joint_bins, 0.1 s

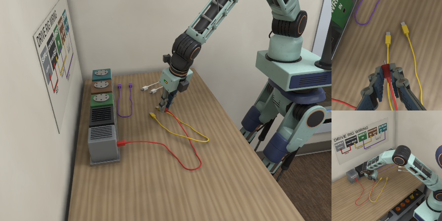R joints -36 44 -14 91 -21 46 98, 579 142 104, 21 -35 -91, -84 -54 1, 15. Torso joints 383. Base. Camera 736 1088 649, -14 -85 -51, -98 19 -3

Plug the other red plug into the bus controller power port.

131 129 131 128 124 122 115 0 128 128 128 128
